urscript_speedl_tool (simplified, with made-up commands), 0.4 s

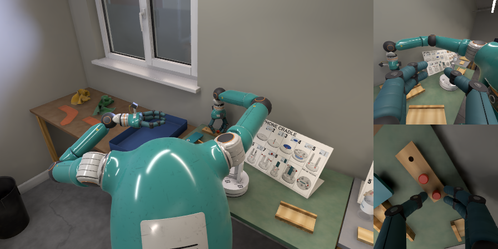R 169 815 1261, 0 100 0, 94 0 35, 31, tips 0 -25 146, 12 23 147, -12 23 147. L -121 568 972, 100 1 2, 2 -2 -100, 32, tips 0 25 146, 12 -24 147, -12 -24 146. Base. Camera 855, -1 52 85, 100 2 0

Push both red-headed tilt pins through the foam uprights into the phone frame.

right: speedl(in_tool([0.000, 0.000, 0.000, 0.00, 0.00, 0.00]), a=5)
right: rq_move(217)
right: set_thumb([0.000, 0.018, -0.001])
right: set_index([0.000, -0.013, 0.000])
right: set_middle([0.000, -0.012, 0.000])
left: speedl(in_tool([0.000, 0.000, 0.000, 0.00, 0.00, 0.00]), a=5)
left: rq_move(190)
left: set_thumb([0.000, 0.000, 0.000])
left: set_index([0.000, 0.000, 0.000])
left: set_middle([0.000, 0.000, 0.000])
set_base([0.000, 0.000, 0.000])
